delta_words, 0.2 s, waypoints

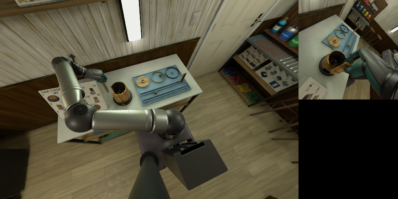R -338 584 428, 0 100 0, 94 0 35, 7, tips 15 36 125, 24 57 126, 6 58 126, -10 43 57, -22 42 51. Base. Camera 918, 0 90 43, 100 0 0

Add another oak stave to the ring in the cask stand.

R left 15 down 53 near 4 tipaway 1 ccw 1 tipright 1 close 7t502511497i499493498m500497499r500500500l500500500
